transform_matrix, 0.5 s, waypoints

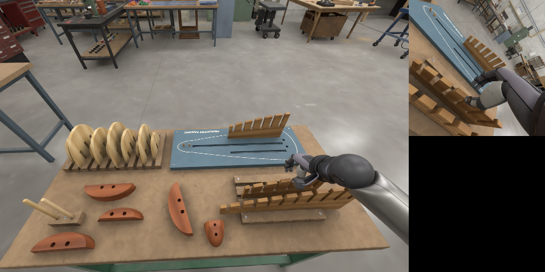R 400 -293 180, 0 0 -100, 100 1 0, 24, tips 12 21 105, 20 58 106, 5 58 106, -8 34 55. Base. Camera 130 -5 649, 69 -2 -72, -3 -100 0
matrix: -0.006 1.000 0.004 0.400 1.000 0.006 0.005 -0.293 0.005 0.004 -1.000 0.180; gripper: 0.024; thumb: 0.012 0.021 0.105; index: 0.020 0.058 0.106; middle: 0.005 0.058 0.106; ring: -0.008 0.034 0.055
base: 0.000 0.000 0.000

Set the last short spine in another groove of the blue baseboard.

matrix: -0.014 1.000 -0.005 0.401 1.000 0.014 -0.003 -0.293 -0.003 -0.005 -1.000 0.136; gripper: 0.025; index: 0.020 0.058 0.105; ring: -0.009 0.034 0.055
